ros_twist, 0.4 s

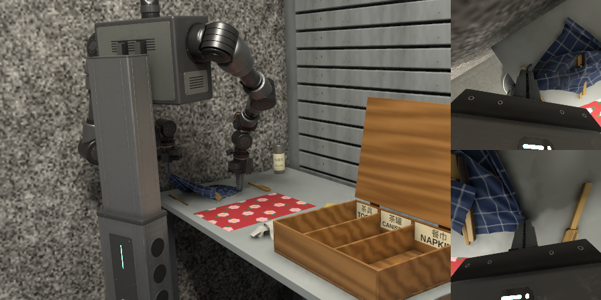R 501 -7 23, 2 12 -99, 99 -12 0, 2. L 332 228 91, 10 5 -99, 40 -92 0, 3. Base. Camera -1256 -1229 639, 79 58 -21, 58 -81 -6

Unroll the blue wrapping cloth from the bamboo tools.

right_twist: {linear: {x: 0.003, y: -0.023, z: 0.000}, angular: {x: 0.00, y: 0.00, z: -0.09}}
right_gripper: {position: 0.000}
left_twist: {linear: {x: 0.024, y: -0.006, z: -0.005}, angular: {x: 0.00, y: 0.00, z: -0.01}}
left_gripper: {position: 0.006}
cmd_vel: {linear: {x: 0.000, y: 0.000}, angular: {z: 0.000}}
